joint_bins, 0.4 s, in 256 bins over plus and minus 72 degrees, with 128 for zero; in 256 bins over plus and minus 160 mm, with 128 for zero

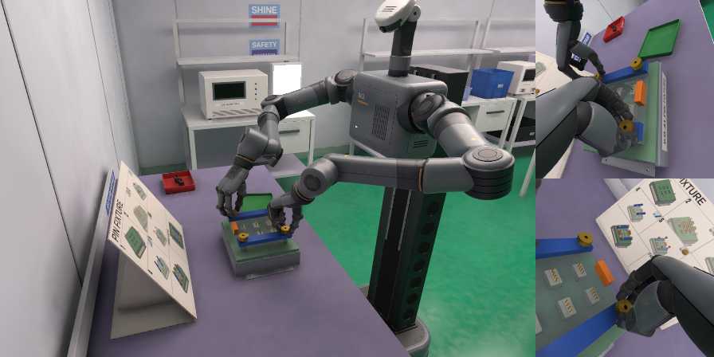R joints 63 39 -72 98 43 -59 53, 616 24 960, -1 -1 -100, 89 45 -1, 17, tips 12 30 123, 25 61 124, 6 65 125, -13 41 59. L joints 39 78 -52 125 80 -45 -8, 501 165 960, 0 1 -100, -49 87 1, 16, tips 19 -31 124, 25 -64 124, 6 -64 125, -13 -40 59. Torso joints 709. Camera 863 952 1521, -33 -84 -43, -93 36 0

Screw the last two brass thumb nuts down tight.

128 106 130 115 108 77 195 1 128 128 128 128 129 128 128 126 127 128 129 127 142 108 131 97 174 82 36 4 127 129 128 128 129 128 128 128 128 128 127 127 128
